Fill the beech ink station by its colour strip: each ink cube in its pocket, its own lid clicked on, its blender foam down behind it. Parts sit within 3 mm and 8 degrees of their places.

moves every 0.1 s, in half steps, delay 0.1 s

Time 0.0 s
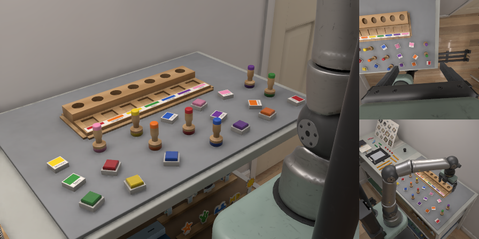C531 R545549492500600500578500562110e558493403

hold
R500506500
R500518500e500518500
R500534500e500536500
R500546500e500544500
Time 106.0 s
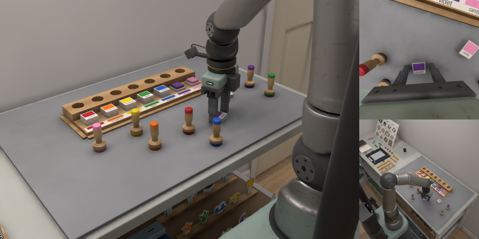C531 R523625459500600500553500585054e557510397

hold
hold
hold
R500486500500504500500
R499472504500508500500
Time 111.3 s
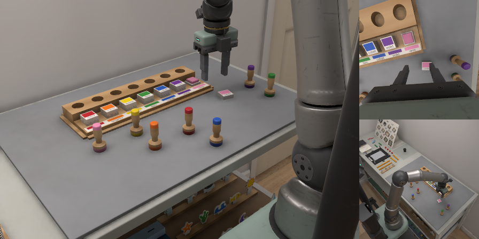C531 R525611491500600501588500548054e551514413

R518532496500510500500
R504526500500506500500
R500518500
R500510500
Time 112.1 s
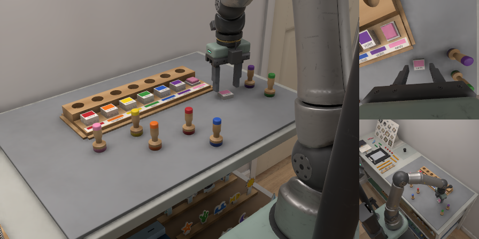C531 R531619490500600500591500541054e551514415

R501524498
R500524500
R501518498
R501512498
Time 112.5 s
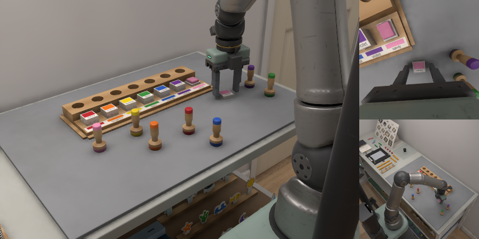C531 R531623489500600500591500541054e551515417

R500508500
hold
hold
R500500500500500500468
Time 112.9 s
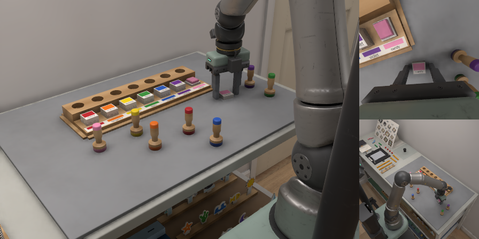C531 R531625489500600500591500541054e550515417

hold
hold
hold
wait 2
R500486500500496500500
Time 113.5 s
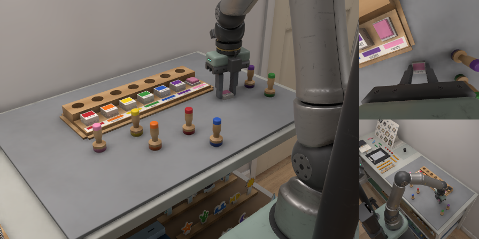C531 R531625489500600500591500541032e550515417

R497472501500492500500
R492456504500490500500
R483448511500488500500
R464448527500488500500
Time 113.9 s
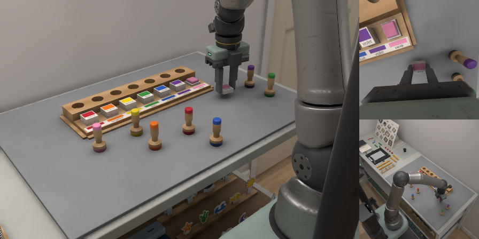C531 R530619490500600500589500546032e551514415

R444458541500488500500
R429478548500488500500
R426496549500488500500
R437510545500488500500
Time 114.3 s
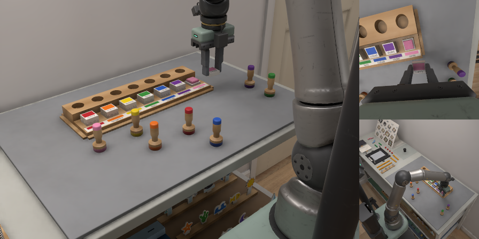C531 R519610498500600500584500554032e548516420

R451516533502490501500
R472520517502490501500
R491524507500492500500
R499520502
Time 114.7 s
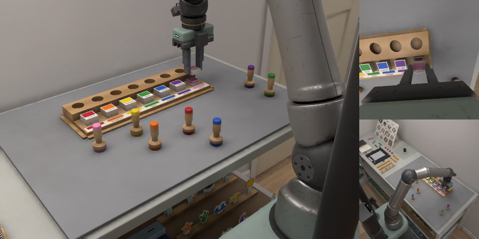C531 R508613505500600500579500561032e542521428

R500512500
hold
hold
hold
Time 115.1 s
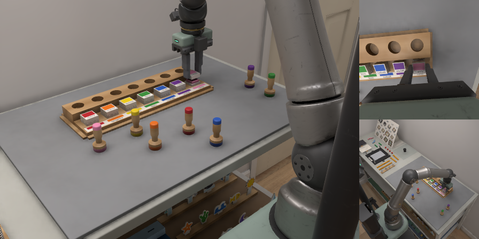C531 R508616505500600500579500562032e541522429

R501508498
R503514499
R502516501
R500514500
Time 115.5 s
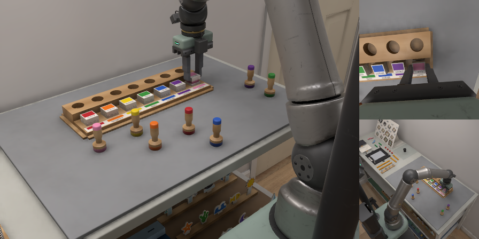C531 R508618505500600500579500562032e541522430

R500516500
R500518500
R500520500
R500524500
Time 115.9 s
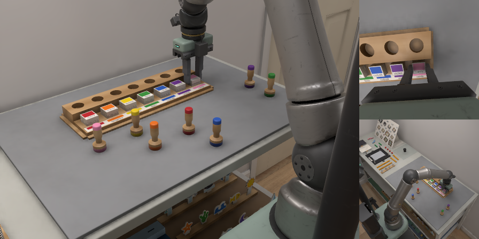C531 R508620505500600500579500562032e541522430

R500524500
R500522500
R500512500
R500502500
R500500500500498500500
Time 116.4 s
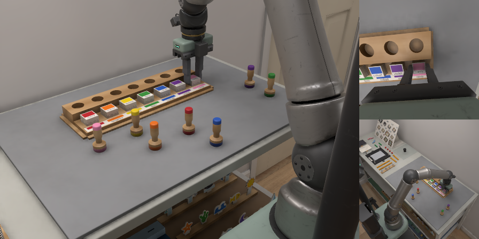C531 R508620505500600500579500562032e541522430

hold
R500500500500500500500
hold
R500500500500500500511
hold
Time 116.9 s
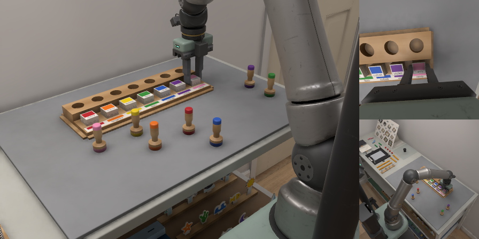C531 R508620505500600500578500562032e541522430

hold
hold
R500498500
R500488500
R499472497
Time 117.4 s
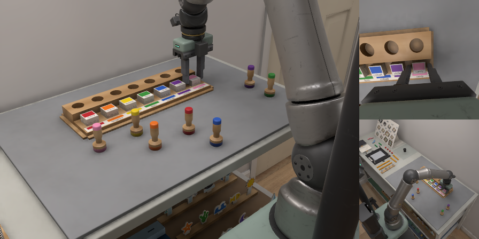C531 R508619505500600500578500562043e541522430

R495454492
R487442482
R472442462
R458446442
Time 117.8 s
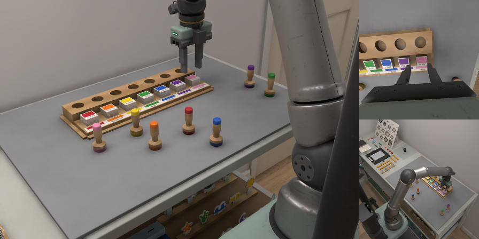C531 R506609502500600500578500562043e542520426

R450458428
R445474424
R444486422
R443492419
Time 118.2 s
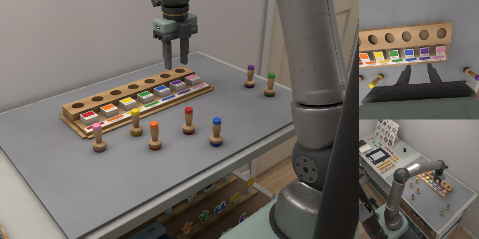C531 R495601486500600500578500562043e543516416

R443496419
R443500419
R443500419
R443500419
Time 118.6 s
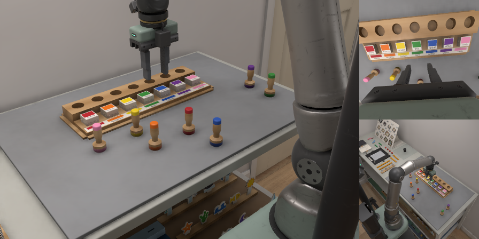C531 R482600468500600500578500562043e543514409

R443500419
R443500419
R440500420
R440502420
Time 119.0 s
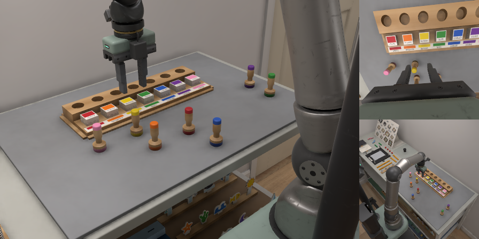C531 R469600451500600500578500562043e542513404

R443504419
R444504420
R451508431
R462512447
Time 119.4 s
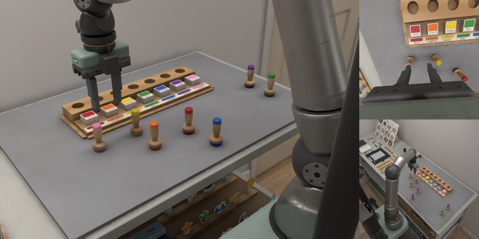C531 R456601433500600500578500562043e537514402

R479518471
R492524488
R497522497
R500512500
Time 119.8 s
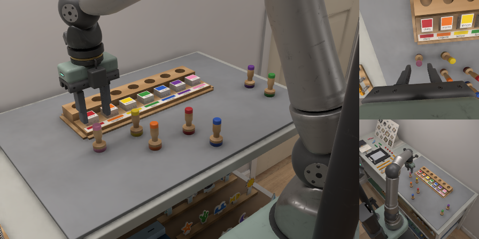C531 R452605427500600500578500562043e533515402

R500504500
hold
hold
R502512501
R501524503
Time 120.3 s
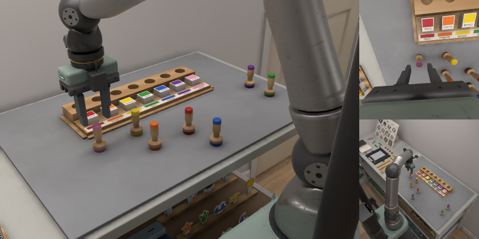C531 R452606427500600500578500562043e533515402

R499532502
R500532500
R500528500
R500522500
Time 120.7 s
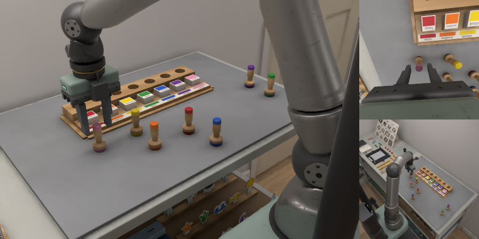C531 R452612427500600500578500562043e531516403

R500514500
R500506500
hold
hold
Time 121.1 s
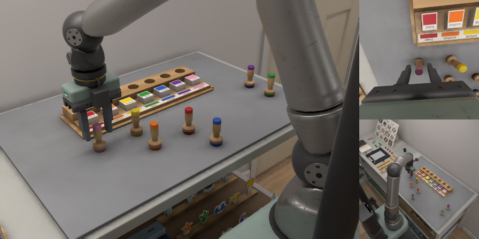C531 R452616428500600500578500562043e530517404

R500500500500500500466
hold
hold
hold
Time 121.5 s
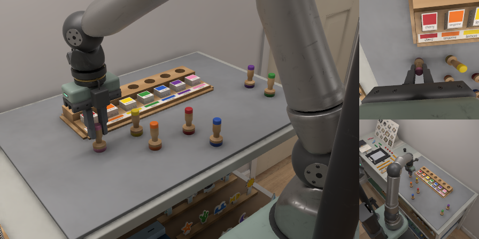C531 R452616428500600500578500562018e530517404

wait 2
R500488500
R501472503
R507456515
R515446529
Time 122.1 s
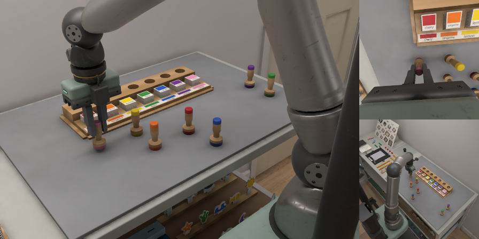C531 R452613428500600500578500562018e531516403

R527448553
R539458574
R543472584
R545482587
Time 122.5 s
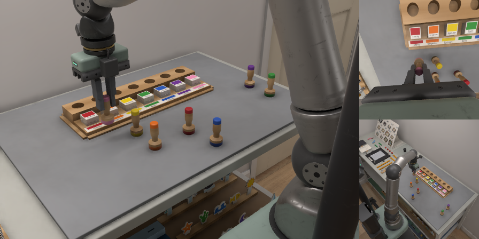C531 R458602439500600500578500562018e536514404

R548490590
R548496590
R548498590
R546500589
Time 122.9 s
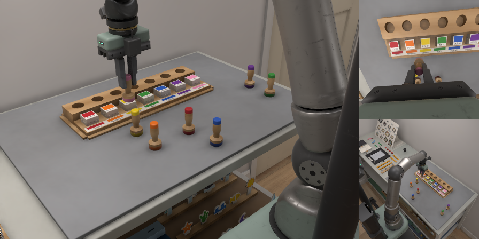C531 R469599458500600500578500562018e539515408

R547500592
R548500590
R548500590
R546500589
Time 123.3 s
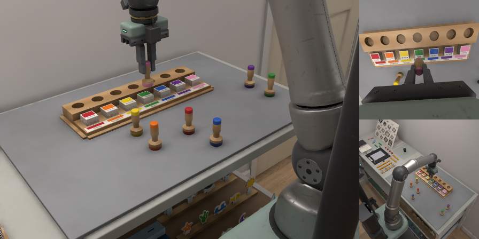C531 R479599478500600500578500562018e539517415

R546502589
R548502590
R548504590
R546506588
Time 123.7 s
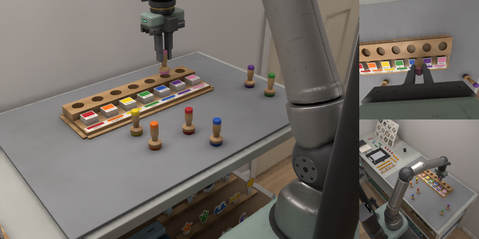C531 R489599498500600500578500562018e538520425

R540508577
R529512560
R517518534
R508524514
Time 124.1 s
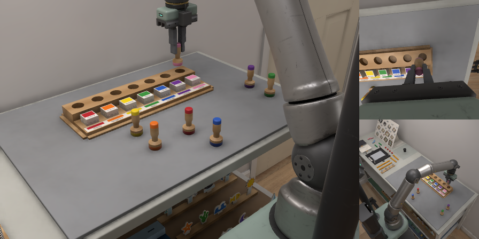C531 R498601515500600499578500562018e538526435

R501520503
R500514500
hold
hold
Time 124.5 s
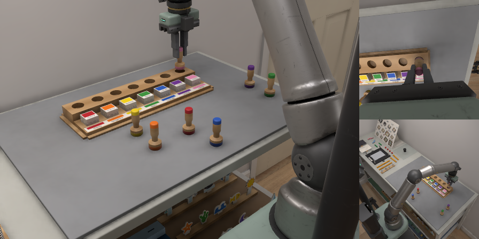C531 R499605517500600500578500562018e537527437

hold
R500502500
R500508500
R500512500
R500510500
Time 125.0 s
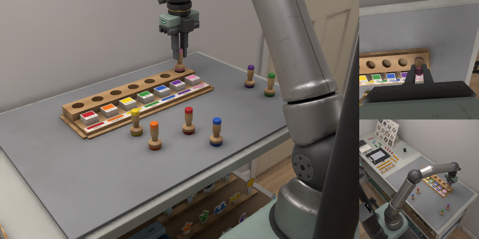C531 R499607517500600500578500562018e537527437

R500510500
R500512500
R500512500
R500510500
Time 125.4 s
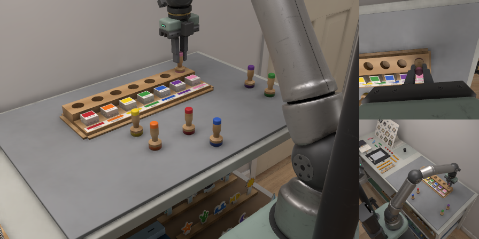C531 R499609517500600500578500562018e537528438

R500510500
hold
hold
R500500500500500500515
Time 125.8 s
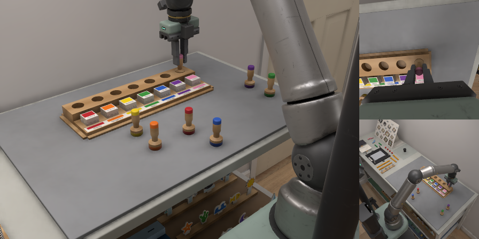C531 R499611517500600500578500562018e537528438

hold
hold
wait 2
R500492500
R500480500
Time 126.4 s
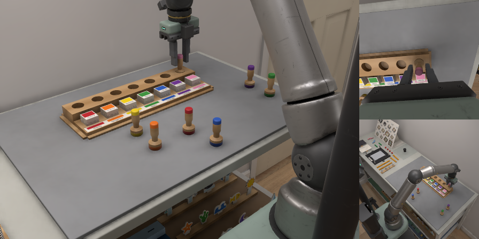C531 R499611517500600500578500562033e537528438

R504462500
R511446498500500500510
R537450492
R569466485
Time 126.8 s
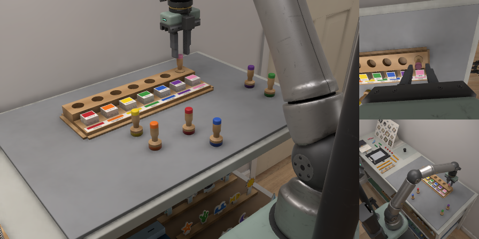C531 R500603516500600500578500562038e538526436

R593480479
R598490479
R598496479
R598500479
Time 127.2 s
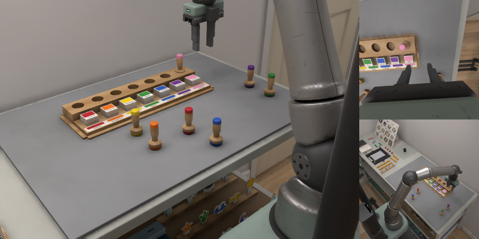C531 R518598512500600500578500562043e547520428

R598504479
R598508479
R586514481
R569520485
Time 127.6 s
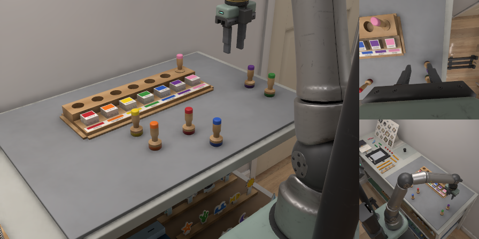C531 R540599507500600500578500562043e554516421

R544528491
R518530496
R504524500
R500516500
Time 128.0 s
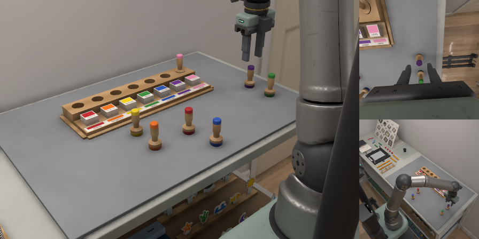C531 R550604505500600500578500562043e557515420

R500508500
hold
hold
R500502500
R500512500
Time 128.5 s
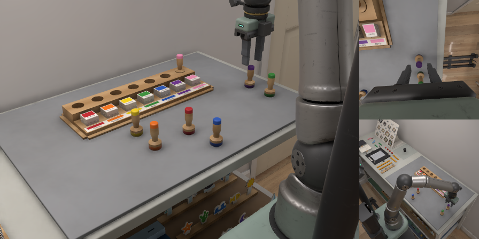C531 R550606505500600500578500562043e557516421

R500522500
R500530500
R500532500
R501528498
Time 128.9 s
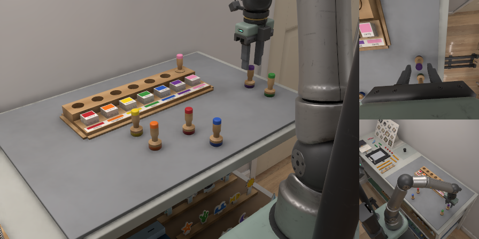C531 R550611505500600500578500562043e556516422

R500520500
R500514500
R500508500
hold
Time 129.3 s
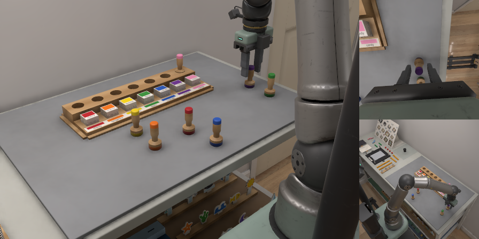C531 R550615505500600500578500562043e556517424

hold
R500500500500500500466
hold
hold
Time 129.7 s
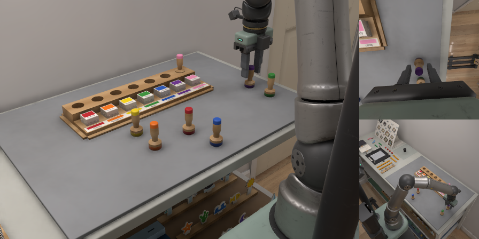C531 R550616505500600500578500562028e556517424

hold
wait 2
R500488500
R498472499
R487456500
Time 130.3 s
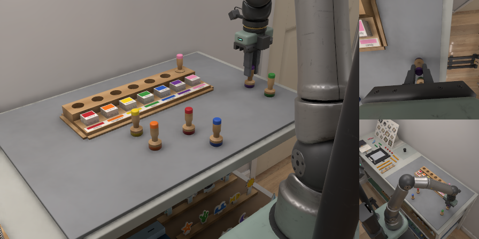C531 R550615505500600500578500562018e556517424

R471448502
R445448503
R424456504
R411470503
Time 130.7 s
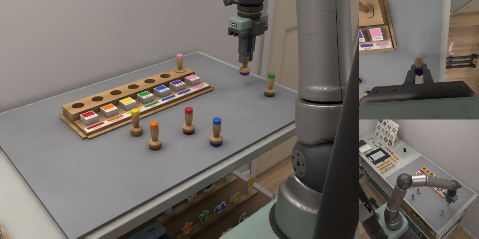C531 R544604506500600500578500562018e555516421

R407482504
R404490505
R403496503
R403500503
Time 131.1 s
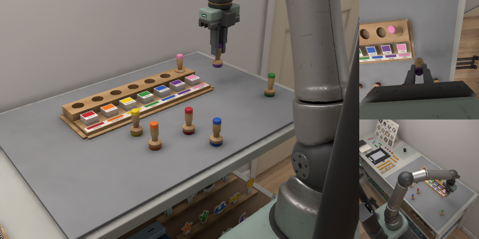C531 R523599506500600500578500562018e549517423

R403502503
R404504505
R406506506
R419508504
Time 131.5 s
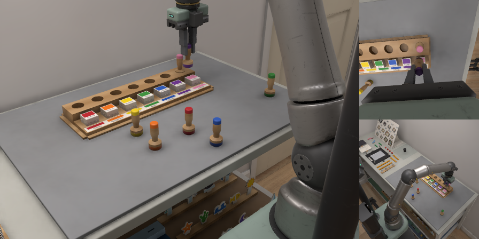C531 R502600507500600500578500562018e541521428

R437512502
R466520500
R487524500
R498520499
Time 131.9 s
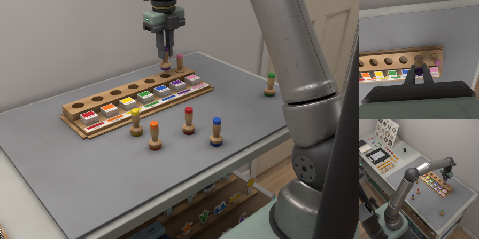C531 R488602508500600500578500562018e535525432

R500512500
hold
hold
hold
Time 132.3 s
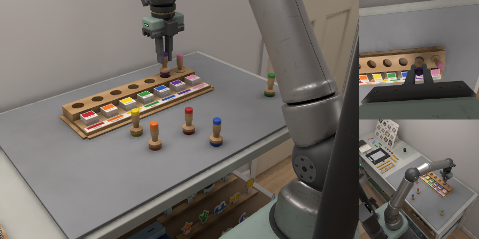C531 R488605508500600500578500562018e534526433

R500504500
R500508500
R500510500
R500510500
R500512500
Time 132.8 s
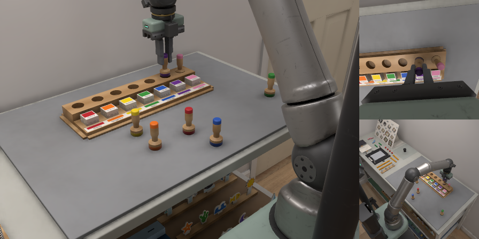C531 R488607508500600500578500562018e534526433

R500512500
R500510500
R500510500
R500510500
